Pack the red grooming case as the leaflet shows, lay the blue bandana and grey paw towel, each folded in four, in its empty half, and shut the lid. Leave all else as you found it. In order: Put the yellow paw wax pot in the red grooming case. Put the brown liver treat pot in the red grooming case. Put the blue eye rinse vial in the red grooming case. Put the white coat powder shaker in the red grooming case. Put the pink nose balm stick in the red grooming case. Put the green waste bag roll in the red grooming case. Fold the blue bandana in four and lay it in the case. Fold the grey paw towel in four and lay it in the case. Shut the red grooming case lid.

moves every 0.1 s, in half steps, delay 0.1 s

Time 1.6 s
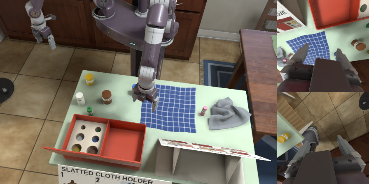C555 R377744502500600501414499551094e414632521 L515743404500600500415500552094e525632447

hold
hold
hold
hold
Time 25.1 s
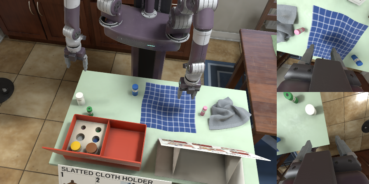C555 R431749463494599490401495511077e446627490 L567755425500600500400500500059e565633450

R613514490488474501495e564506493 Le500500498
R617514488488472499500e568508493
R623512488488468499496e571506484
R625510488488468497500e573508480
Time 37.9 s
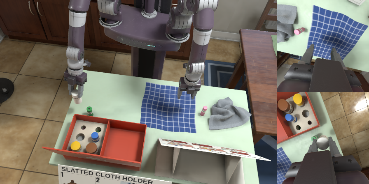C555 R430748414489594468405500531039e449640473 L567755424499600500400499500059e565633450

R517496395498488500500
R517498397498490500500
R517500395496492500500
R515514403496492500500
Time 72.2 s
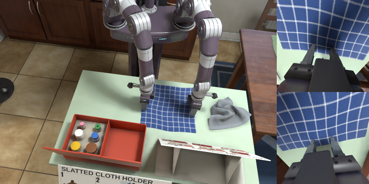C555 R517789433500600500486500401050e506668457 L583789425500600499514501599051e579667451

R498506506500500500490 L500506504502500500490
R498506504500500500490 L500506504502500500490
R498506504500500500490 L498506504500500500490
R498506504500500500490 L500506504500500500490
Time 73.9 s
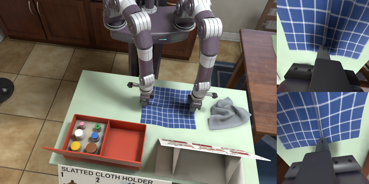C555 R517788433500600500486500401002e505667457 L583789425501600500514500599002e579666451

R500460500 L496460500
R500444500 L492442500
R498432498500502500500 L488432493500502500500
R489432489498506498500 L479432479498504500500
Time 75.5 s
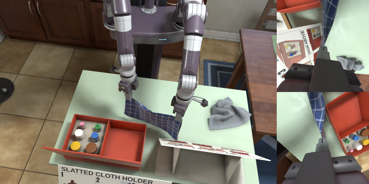C555 R495747415504599484455488412002e485637468 L553748387499599483544515588002e561653454

R522554543500500500500 L522554543500500500500
R524556547502500498500 L524556549502500498500
R524556549 L524556549
R522552549502500498500 L524552549502500498500
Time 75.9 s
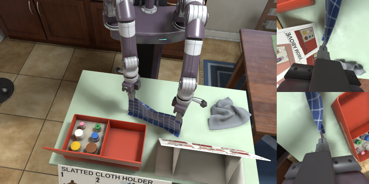C555 R500760425504599484454488412002e490643466 L557760395499599484545515588002e563654454

R523552553506500500500 L525552553504500498500
R525550553506500500500 L525550553506500498500
R525548553506500500500 L525550553508500498500
R525550555508500500500 L525550555508500498500
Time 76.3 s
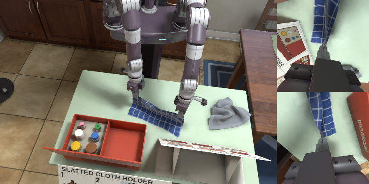C555 R505771435504599488454491411002e496650464 L563772406500599487545512588002e565658453

R525548553508500502500 L525548555508500498500
R525544553510500503500 L525544553510500501500
R525538551510500504500 L524538549512500501500
R522528543510500504500 L520528541512500499500
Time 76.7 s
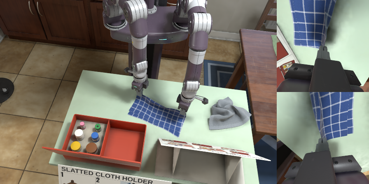C555 R511782447502600495454497411002e504658463 L569783418500600494545505589002e569663452

R514518531508500504500 L514518531508500498500
R507508516 L507508518
L500502508502500500500
hold
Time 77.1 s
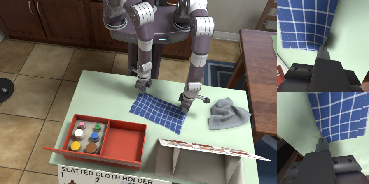C555 R514786452500600500454500411002e508660464 L572786423500600499545500589002e571665451

hold
R500498502500500500506 L500496502500500500510
R500496504500500500518 L502494504500500500518
R502492506 L502492506
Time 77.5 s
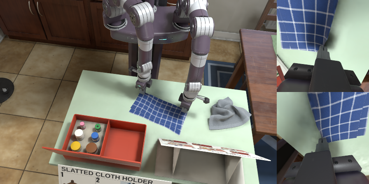C555 R514786452500600500454500411006e508660464 L572786423500600500545500589004e571665451

R503490510 L501490510
R509482520500498500500 L509482524
R515474527500494500500 L514472537500496500500
R512458505500484500500 L508456542500484500500
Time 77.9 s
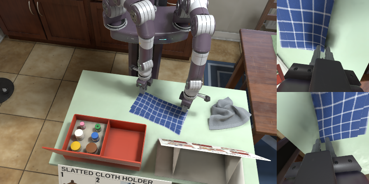C555 R516783455500600500456500410020e510656467 L573783427500600500545500589020e572660453

R505448474500472500504 L498446542500472500504
R501454444500460500500 L486454535500460500500
R498468424500450500506 L476468531502450498511
R501480410502440500500 L466478530502440498500
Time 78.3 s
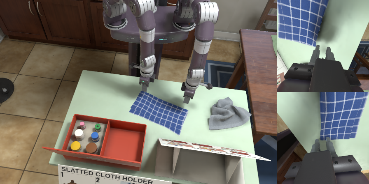C555 R517773447500600500479500402031e505650467 L572774435500600499521501598031e571650459

R505486406500434500507e491510484 L458484530500432500506e470480506
R513488411498430500500e494524470 L451488524500430500500e482488501
R518492417498428500507 L445492517500430500507
R524496425498428500500 L438494507500428500500
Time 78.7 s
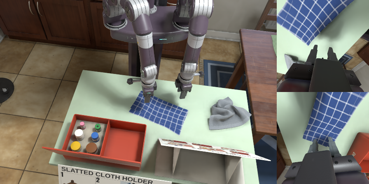C555 R518770429500600501522501402037e503654462 L564771440500600500478501597037e565647461

R527496433498430498507 L436494499500428500507
R529494441498430498500 L434494489500430500500
R528496451498432500504 L435496483500432502504
R524496465498442500500 L445496481500442502500
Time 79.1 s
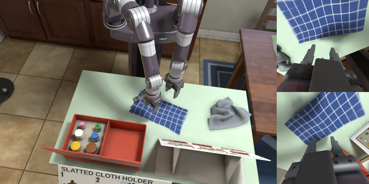C555 R525769413500600501574501433056e505663456 L549770439501600500426501567055e553647462

R517496479498456498500 L459496482500458502500
R510498491498478498500 L479498489500476502500
R504498498498494500500 L492498498500492500500
hold
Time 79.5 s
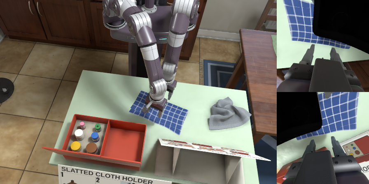C555 R528769408500600500589500455055e506665455 L542770436500600500411500545055e549648462

L500498502
hold
hold
R504522502500500500497 L504522502500500500497
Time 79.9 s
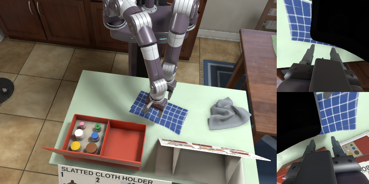C555 R528769408500600500589500455055e506665455 L542769436500600500411500545055e549648462

R508546504 L508546502
R512566505 L510566501
R514574503 L510574503
R508562502 L506560502
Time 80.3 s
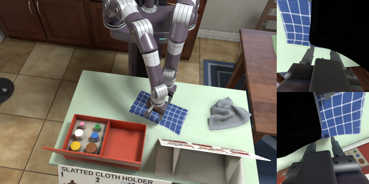C555 R530782408500600501589500455052e509677453 L544783436501600501411500545055e549659456

R502542504 L502540502
R500522504 L500522504
R500510502 L500514504
R498508502 L500506502
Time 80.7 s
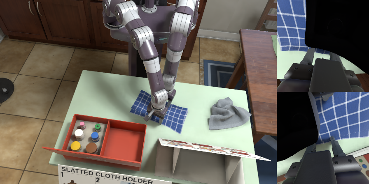C555 R531788408500600500589500455052e509682452 L544789436500600500411500545052e549665454

hold
hold
hold
R498508502500500500490 L500506502500500500490
R498508502500500500490 L502506502500500500490
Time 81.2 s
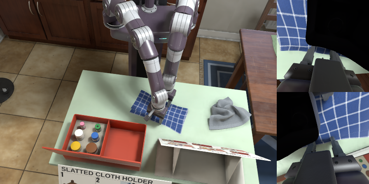C555 R531788408500600500589500455052e509683452 L544789436500600500411500545052e549665454

R498508502500500500490 L502508502500500500490
R498508502500500500496 L500508504502500500497
hold
hold
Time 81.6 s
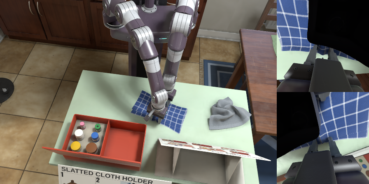C555 R531788408500600500589500455039e509683452 L544789436500600500411500545039e549665454

R498508502500500500490 L500508504500500498490
R500508504500500500490 L500508502500500498490
R500508504500500500490 L500508502502500500490
R498508502500500500490 L502508504502500500490
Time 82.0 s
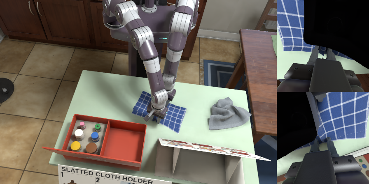C555 R531788408500600500589500455029e509683452 L544789436500600499411501545028e549665454

R498508502500500500490 L502508504500500500490
R498508504500500500490 L502508504500500500490
R498508504500500500492 L502508502502500498494
R498508504500500500495 L502508504502500498494
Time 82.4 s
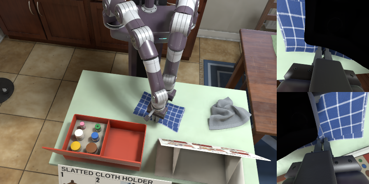C555 R531788408500600500589500455011e509682452 L544789436500600499411500545011e549665454

R498506504 L502504504500500500495
R500502504 L502502504
R500498504 L502498504
R498498502
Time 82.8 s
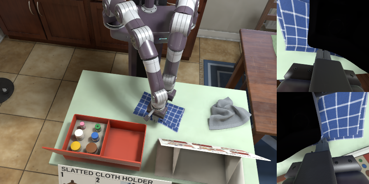C555 R531788408500600500589500455003e509682452 L544789436500600499411500545003e549664454

L502498506
hold
L500498504
hold
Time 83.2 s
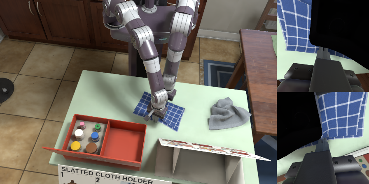C555 R531788408500600500589500455003e509682452 L544789436500600499411500545003e549664455

hold
R498486500 L500494504
R500474502 L500490502
R500460502 L500486502
R500452502 L498484502
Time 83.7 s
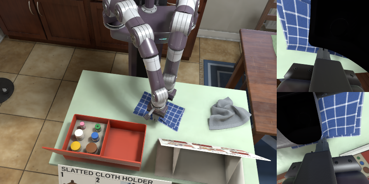C555 R531783409500600500589500455003e509677453 L544787436500600499411500545003e549663455

R500456502 L498486502
R500468502 L500490502
R500482502
R500492500
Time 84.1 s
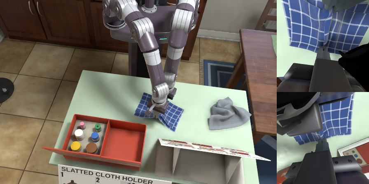C555 R531777409500600500589500455003e509672454 L544785436500600499411500545003e549661456

hold
R498496500500500500500
R498494500 L500496504
R500490500 L500484504
R500484500 L500470502
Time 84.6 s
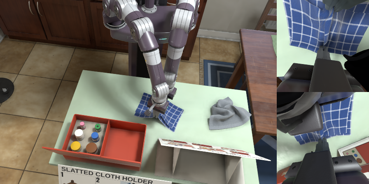C555 R531776409500600500589500455003e508671454 L544783436500600499411500545003e549659456

R498476500498502500500 L500456500500502500500
R496468502498506500500 L500442498500506500500
R492458504498512498500 L500434494498512500500
R486448501496518498500 L500432492496518500500
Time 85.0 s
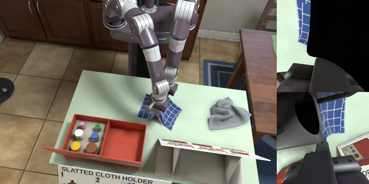C555 R530770409501600499587499450003e507665456 L544772435500600499413500550003e551650461

R480432501494524498500 L501422486494524500500
R476418503494530496500 L501412482494530500500
R474412503494536496500 L501410480492536500500
R472410503494538494500 L499410478490538499500
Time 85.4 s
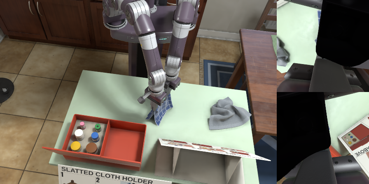C555 R525753409503600493574493433003e502650461 L544753431499600493426504568003e554636470

R468412502492540494500 L496412470488540499500
R462414502490542494500 L492418462488542497500
R456428500490542492500 L484430453486542497500
R452444496491542490500 L477444445484542497500
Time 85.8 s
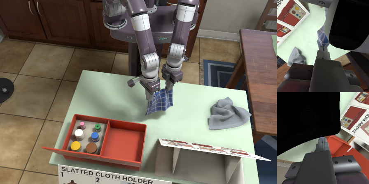C555 R517735409506599484549483414003e494636469 L543736423496599484451512586003e556628477

R446460491489542489500 L467460434484540497500
R448472491488536491500 L463474432484536497500
R464484494492526494500 L470486450486524497500
R480492499496514498500 L483492475492512500500
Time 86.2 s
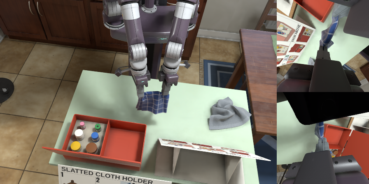C555 R507729407508596475523474406003e488630474 L536729409494597475475523594003e554629475

R492494502498506500500 L495496490496506500500
hold
hold
hold
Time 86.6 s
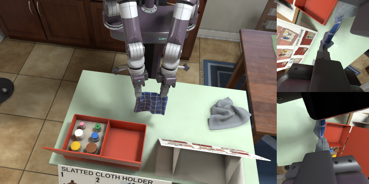C555 R506728407508596474520473406003e487630475 L535729408493596474478524594003e554630475

hold
hold
hold
R502498504
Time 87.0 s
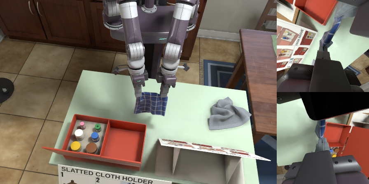C555 R506728407507596474521473406003e487630475 L535729408493596474478524594003e554630475

hold
hold
hold
hold
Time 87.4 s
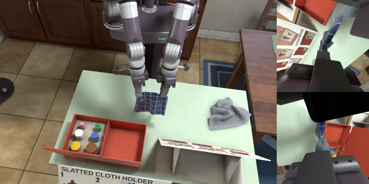C555 R506728407507596474521473406003e487630475 L535729408493596474477524594003e554630475

hold
B503499496
B514495484
B527490468
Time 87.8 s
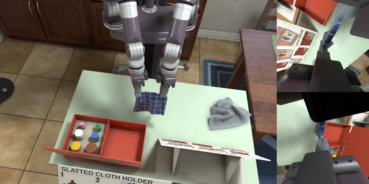C555 R503728407507596473519473406003e485630473 L532729406492596473479525595003e552630471

B536487457
L493506490 B536487457
B529490466
R502494508498500500500 B515495483
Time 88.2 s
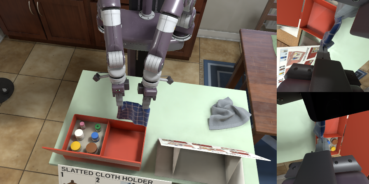C555 R481730392504596474507474404003e472630463 L509730388490596476491524597003e538630454

hold
hold
hold
hold
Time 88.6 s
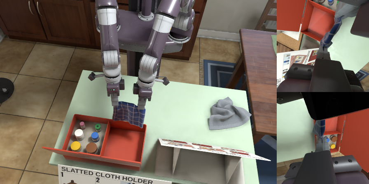C555 R481727395503596472507472404003e472629463 L510728391489596474492525596003e538629453

hold
R498502498
hold
hold
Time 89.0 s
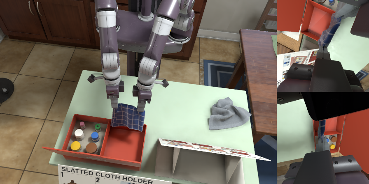C555 R480729393504596473506473404003e472630463 L509729389489596475492524597003e538630453

hold
hold
hold
hold
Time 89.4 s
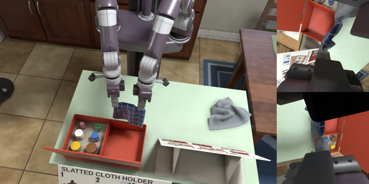C555 R480728393504596473507473404003e472630463 L509729389489596475492524597003e538630453

hold
hold
hold
hold
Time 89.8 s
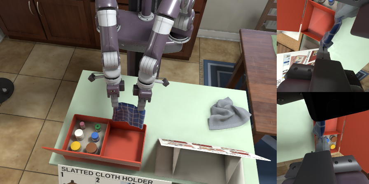C555 R480728393504596473506473404003e472630463 L509729389489596475492524597003e538630453

hold
hold
hold
hold
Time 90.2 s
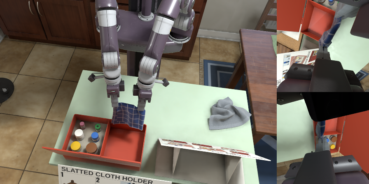C555 R480728393504596473506473404003e472630463 L509729389489596475492524597003e538630453

hold
hold
hold
hold
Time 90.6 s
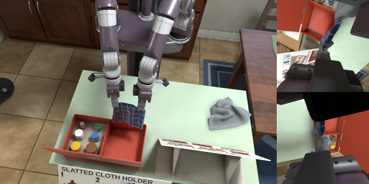C555 R480728393504596473506473404003e472630463 L509729389489596475492524597003e538630453

hold
hold
hold
hold
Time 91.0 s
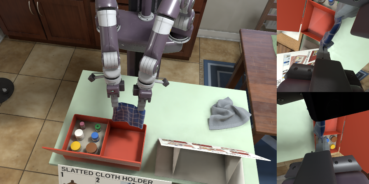C555 R480728393504596473506473404003e472630463 L509729389489596475492524597003e538630453

hold
hold
hold
hold
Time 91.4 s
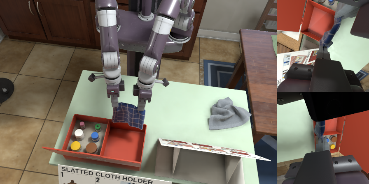C555 R480728393504596473506473404003e472630463 L509729389489596475492524597003e538630453

hold
hold
hold
hold
